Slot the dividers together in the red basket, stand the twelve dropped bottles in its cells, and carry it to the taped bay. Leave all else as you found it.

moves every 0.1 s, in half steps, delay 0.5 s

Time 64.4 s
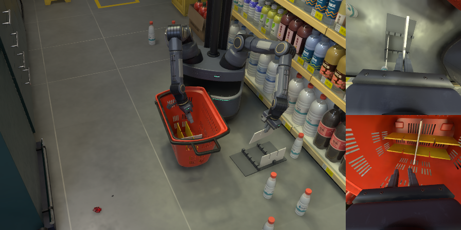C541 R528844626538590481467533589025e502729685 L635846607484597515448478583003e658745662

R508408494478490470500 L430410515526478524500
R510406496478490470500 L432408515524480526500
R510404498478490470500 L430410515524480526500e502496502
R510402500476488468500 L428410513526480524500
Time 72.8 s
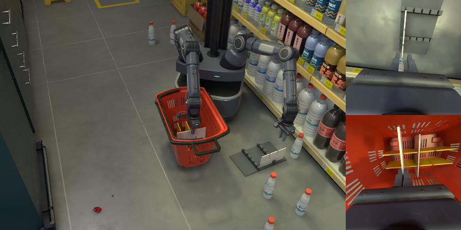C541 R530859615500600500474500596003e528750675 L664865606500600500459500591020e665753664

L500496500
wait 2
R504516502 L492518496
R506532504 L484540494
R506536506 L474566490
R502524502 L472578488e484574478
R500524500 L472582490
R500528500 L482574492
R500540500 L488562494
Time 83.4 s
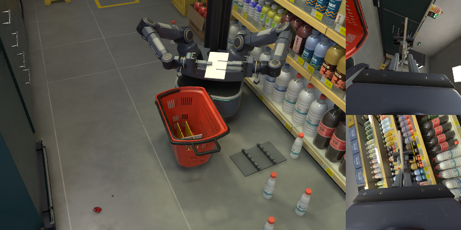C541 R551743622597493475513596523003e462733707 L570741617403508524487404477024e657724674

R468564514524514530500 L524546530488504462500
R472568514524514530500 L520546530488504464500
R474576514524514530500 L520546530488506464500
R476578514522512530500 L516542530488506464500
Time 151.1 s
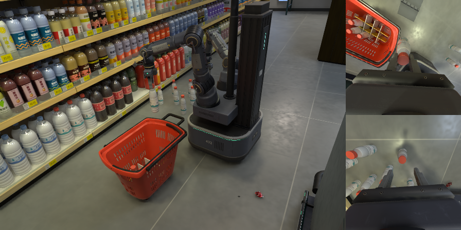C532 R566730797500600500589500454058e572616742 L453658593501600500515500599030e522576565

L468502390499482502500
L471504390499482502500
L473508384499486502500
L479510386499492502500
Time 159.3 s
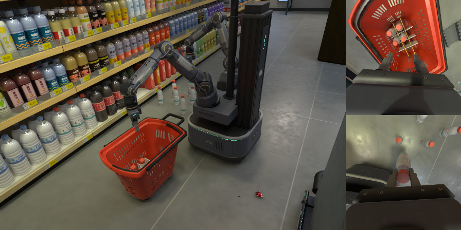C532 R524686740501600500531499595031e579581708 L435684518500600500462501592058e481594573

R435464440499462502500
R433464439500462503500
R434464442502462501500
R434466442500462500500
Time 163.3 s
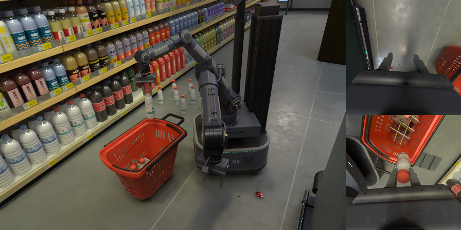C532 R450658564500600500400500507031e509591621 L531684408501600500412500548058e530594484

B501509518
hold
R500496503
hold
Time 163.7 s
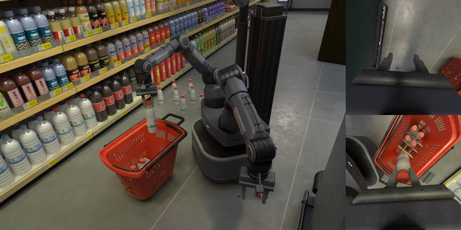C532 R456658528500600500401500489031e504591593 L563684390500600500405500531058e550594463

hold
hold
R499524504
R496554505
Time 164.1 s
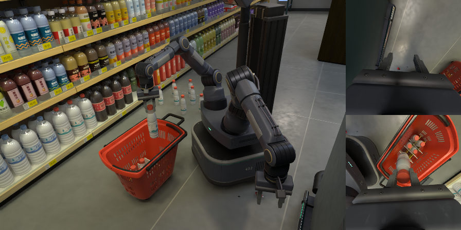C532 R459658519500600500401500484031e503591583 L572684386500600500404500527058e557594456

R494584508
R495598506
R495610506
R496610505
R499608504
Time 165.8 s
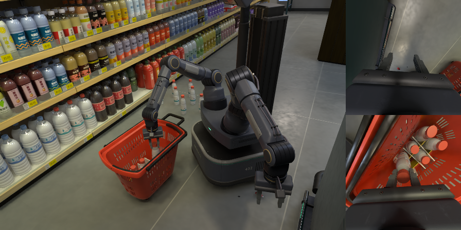C532 R457722521500600500401500484031e488614572 L572684386500600500404500527058e557594456

R502534501500500500511
R498510499
hold
hold
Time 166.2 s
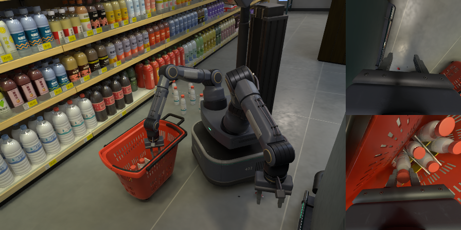C532 R457742521500600500401500485031e484626568 L572684386500600500404500527058e557594457

hold
R502500501
hold
hold
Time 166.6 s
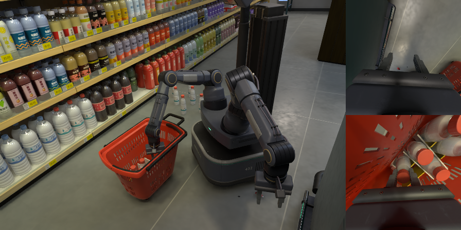C532 R457751521500600500401500484033e483633566 L572684386500600500404500527058e557594457

hold
R502470501
R502438501500500500516
R500408503
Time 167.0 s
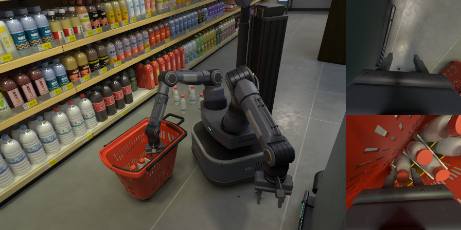C532 R457750521500600500401500484042e483633566 L572684386500600500404500527058e557594456

R503396510500506500500
R504398521500518500500
R507408533500532500500
R511420549500540500500
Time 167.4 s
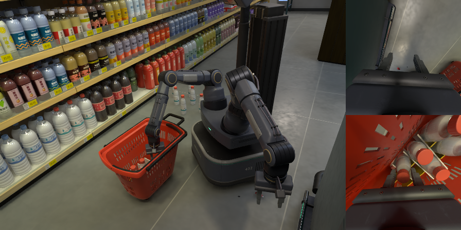C532 R457749521500600500401500484042e483631566 L572684386501600500404501527058e557594456

R514430561500540500500
R517438573500540500500
R518444582501540498500
R520452589501540498500
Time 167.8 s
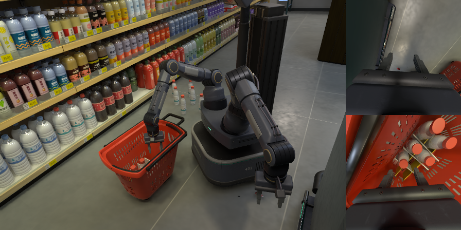C532 R457729523500600500401500490058e487616572 L572684386500600500404500527058e557594456

R522458600500540500500
R525464605500538500500
R525468612500540500500
R526474613501538498500
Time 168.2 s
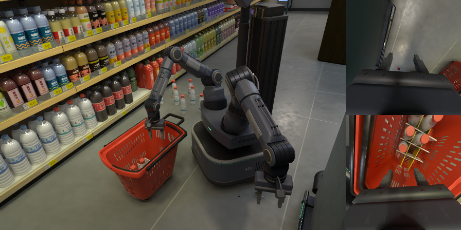C532 R460716533499600500401499515058e493601581 L572684386500600500404500527058e557594456

R528480612500536500500
R528484612500536500500
R526486611500536500500
R526488613501534498500
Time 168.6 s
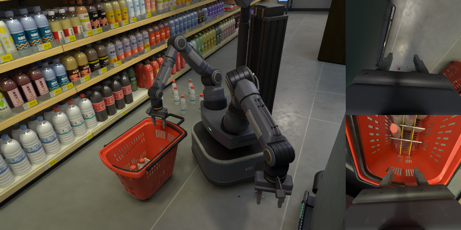C532 R465705554499600500411500545058e501589594 L572684386500600500404500527058e557594456

R528490615501534498500
R529492610500534500500
R530494612500534500500
R531496614500534500500
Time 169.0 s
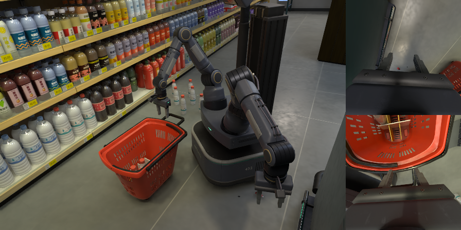C532 R470701578499600500426500567058e510582609 L572684386500600500404500527058e557594456

R530498612501532498500
R530498612503534500500
R532498613502534501500
R534500614500534500500
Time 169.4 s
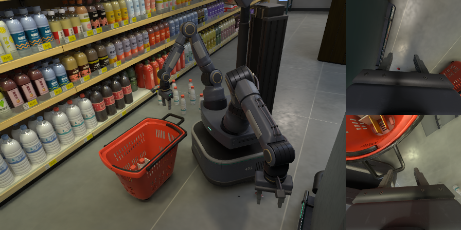C532 R475699598500600500442500582058e519578621 L572684386500600500404500527058e557594456

R535500615500534500500
R536502611501534498500
R537502609503534500500
R539502610502536501500
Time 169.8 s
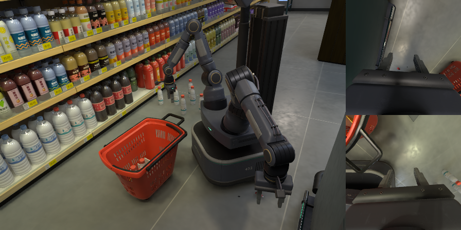C532 R482698624500600500467500594058e528577631 L572684386500600500404500527058e557594456

R541500607500536500500
R544502607500536500500
R545502605500536500500
R550502606501538498500
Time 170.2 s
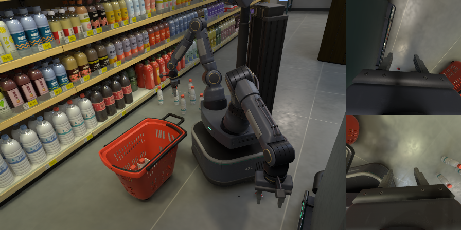C532 R488698644500600500488500599058e534577635 L572684386500600500404500527058e557594456

R552502606501538498500
R555502605500538500500
R556502601502536501500
R559502598502538501500
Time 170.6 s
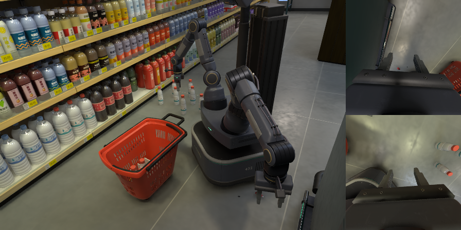C532 R498699670500600500517500599058e533578638 L572684386500600500404500527058e557594456

R563502596500538500500
R567502594500538500500
R571502592501538498500
R576500591501538498500
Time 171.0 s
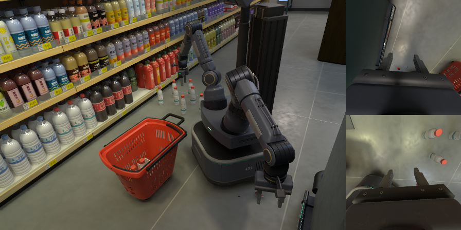C532 R509699692500600499543500590058e527582643 L572683386500600500404500527058e557594456

R577500587500536500500
R581502585502536501500
R579502578502534501500e511556559
R569502565501528498500
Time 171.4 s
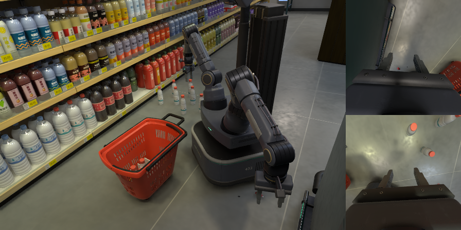C532 R521700711500600500566501575058e522590653 L572683386500600500404500527058e557594456

R552502547501520498500
R527500523500512500500
R510498510502504501500
hold
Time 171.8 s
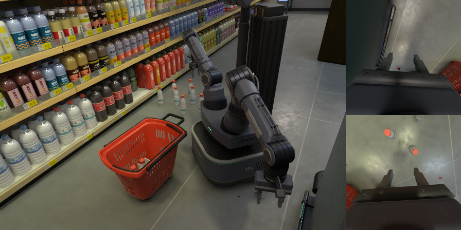C532 R535700728500600499581500558058e522600665 L572683386500600500404500527058e557594456

hold
hold
hold
R500500497
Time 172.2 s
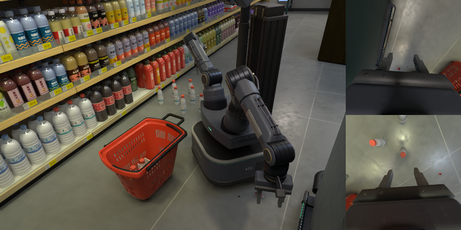C532 R548700740500600500591500542058e525608674 L572683386500600500404500527058e557594456

hold
R498500499
hold
hold
hold
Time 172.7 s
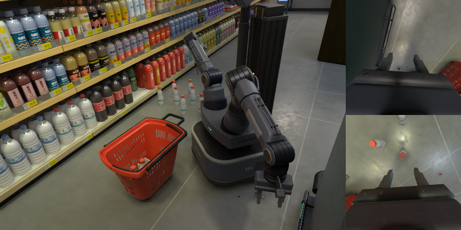C532 R548700740500600500591500542058e525608674 L572683386500600500404500527058e557594456

R500526500
R499558502
R499590502
R500604503
R500614500
R499614502
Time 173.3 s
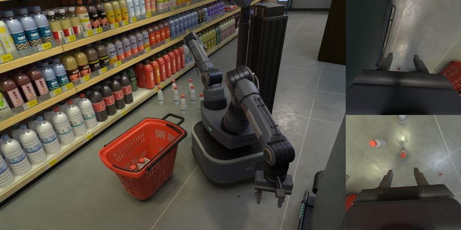C532 R548700740500600500591500542058e525608673 L572683386500600500404500527058e557594456

R499612502
R500614500
R503602500e500576523
R500582500500500500467
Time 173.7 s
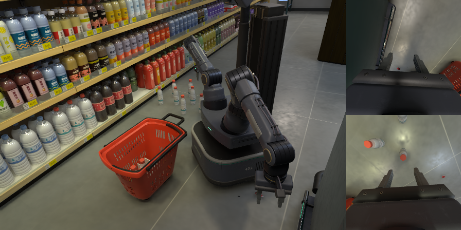C532 R548717740500600500591500542058e524617679 L572683386500600500404500527058e557594456

R500560500
R500542500
R500522500 L500500500
hold
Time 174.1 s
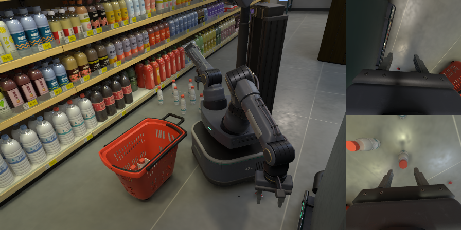C532 R547741740500600500591500542058e525632685 L572683386500600500404500527058e557594456

hold
hold
hold
R500498500500500500493
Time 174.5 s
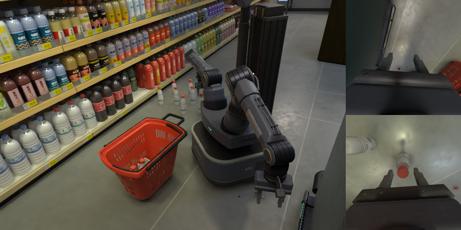C532 R548754740500600500591500542050e525643688 L572683386500600500404500527058e557594456

R500498500500500500504
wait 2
R500474500
R500444497
R493414490
R484400475
R473396459
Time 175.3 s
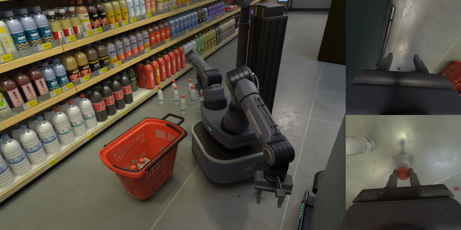C532 R547755740500600500591500542030e525643688 L572683386500600500404500527058e557594456

R466402446500498500500
R459412436500488500500
R456414433500478500500
R454420429497470500500
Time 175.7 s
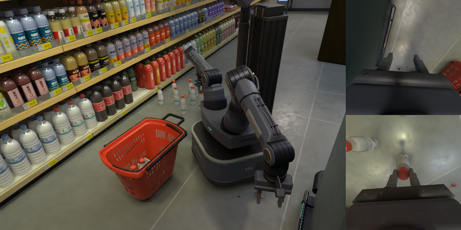C532 R546744739500600500591500542030e524635686 L572683386500600500404501527058e557594456

R452422425497468500500
R450426424500468500500e502420421
R452430425500470500500
R450434421500470500500
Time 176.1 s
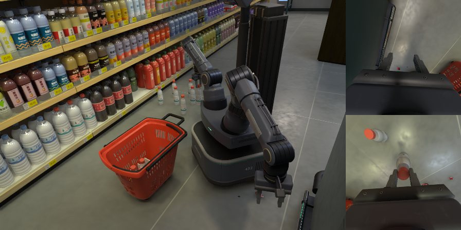C532 R539725728500600501589499546030e519615675 L572683386501600500404501527058e557594456

R449434418499470502500
R448438420499472502500
R448442420498474499500
R448444417498474499500
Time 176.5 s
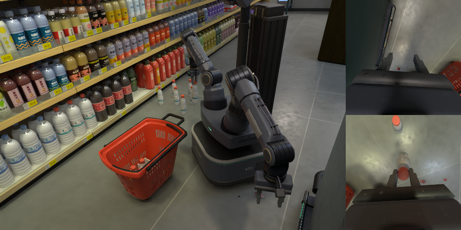C532 R529709712500600501576499565030e519597660 L572683386501600500404501527058e557594456

R447444414499474502500
R447446414499472502500
R446448413500472500500
R447450414500474500500
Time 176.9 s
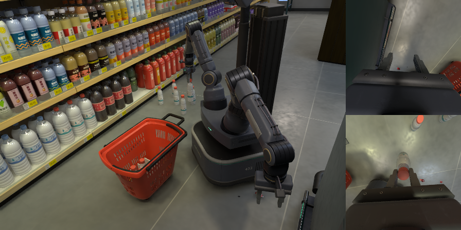C532 R519696696500600501561500579030e527582644 L572683386501600500404501527058e557594456

R447454411499474502500
R447454409499474502500
R447458409498474499500
R447460409498474499500
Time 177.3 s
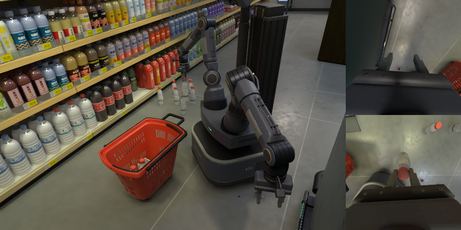C532 R507685678500600500545500590030e547575637 L572683386500600500404501527058e557594456

R443462406499474502500
R446464406499474502500
R446466403499474502500
R447470401498472499500
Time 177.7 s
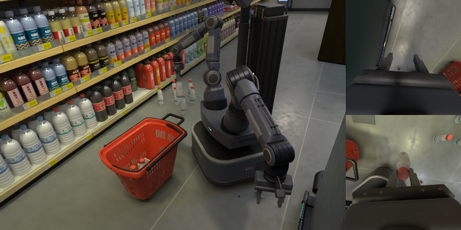C532 R498677661500600501529499596030e559576637 L572683386501600500404501527058e557594456

R449472403498472499500
R449474403499472502500
R450474401499474502500
R451478399499474502500
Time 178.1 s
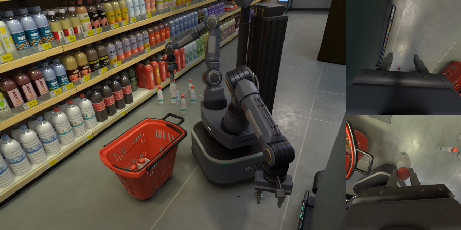C532 R485669640500600501509499600030e557576639 L572683386500600500404500527058e557594456

R453482401499474502500
R452484398499472502500
R454486399500472500500
R455488395500470500500
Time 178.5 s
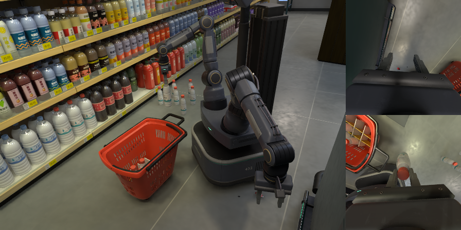C532 R474663619500600501489499599030e546576637 L572684386501600500404501527058e557594456

R458490394500470500500
R461492397497470500500
R462496395497472500500
R463498394499472502500
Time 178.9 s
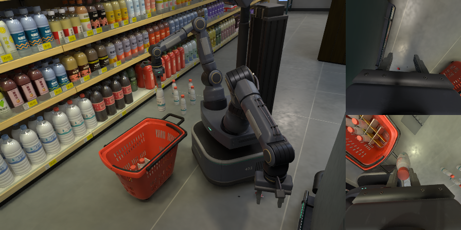C532 R464660598500600500470500595030e533576631 L572684386501600500404501527058e557594456

R468500394499476502500
R470500391499484502500
R473502391
R476504393
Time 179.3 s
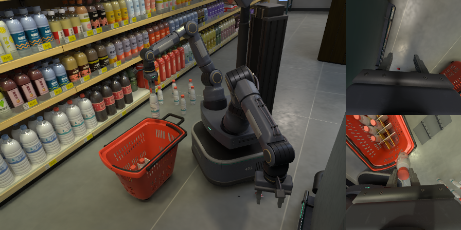C532 R455659576500600500450500587030e519578621 L572684386501600500404500527058e557594456

R479506396
R485506411
R490502434
R494498468
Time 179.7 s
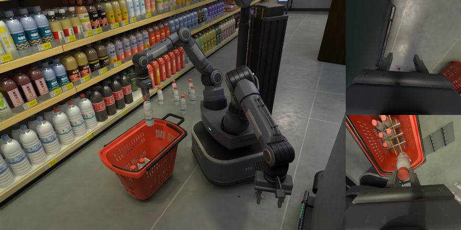C532 R448659553500600500438500579030e507584607 L572684386501600500404501527058e557594456

R499498489
hold
hold
hold
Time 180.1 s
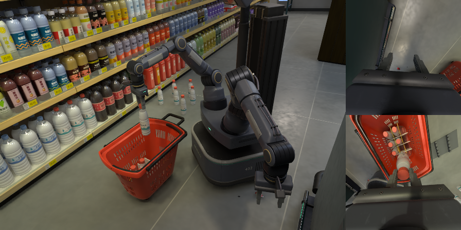C532 R445661533500600500438500579030e499592590 L572684386501600500404501527058e557594457

hold
hold
R500496503
hold
hold
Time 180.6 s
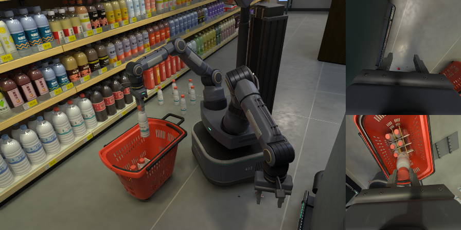C532 R444661531500600500438500579030e498594587 L572684386500600500404500527058e557594457

R502496501
hold
R502508501
R503534502
R503564502
R503586502
R503598502
R502602501
R502606501
R502602501
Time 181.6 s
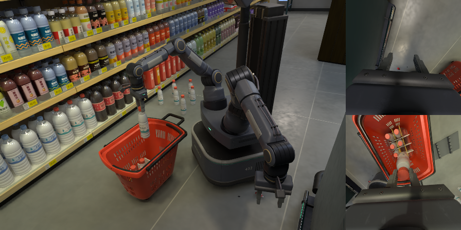C532 R444663531500600500438500579030e498594587 L572684386500600500404500527058e557594457

R502602501
R502604501
R500596500
R502592501
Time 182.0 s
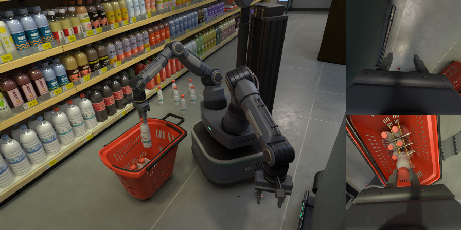C532 R445684531500600500438500579030e494598585 L572684386500600500404500527058e557594457

R500578503
R500566503
R500564500
R500580500
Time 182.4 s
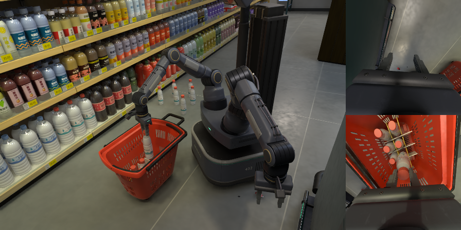C532 R445704531500600500439500579030e489607581 L572684386500600500404500527058e557594457

R502588501
R502582501
R500560500
R500538500
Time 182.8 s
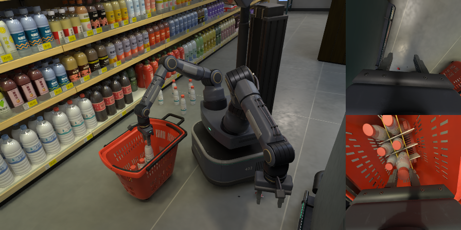C532 R445724531500600500439500579030e484616577 L572684386500600500404500527058e557594457

R500518500500500500512
hold
hold
hold
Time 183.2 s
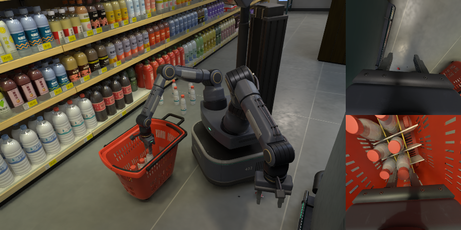C532 R445741531500600500439500579030e481627573 L572684386500600500404500527058e557594457

hold
hold
hold
hold
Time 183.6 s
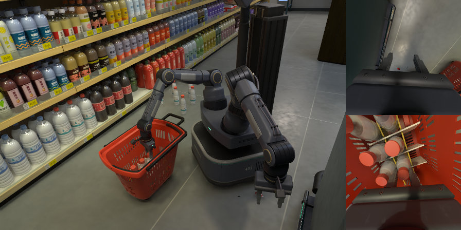C532 R445747531500600500439500579030e480632572 L572684386500600500404500527058e557594457

R499472502
R500442503500500500516
R502410507
R505396516500502500500
R509398534500514500500
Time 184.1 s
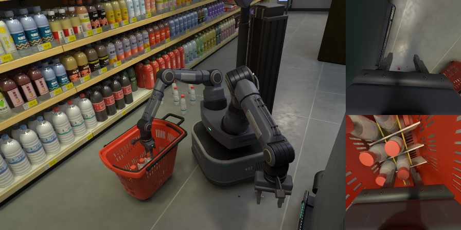C532 R445747531500600500439500579042e480632572 L572684386500600500404500527058e557594457

R515408557500528500500
R518422575500536500500
R520428586500536500500
R524438594501534498500
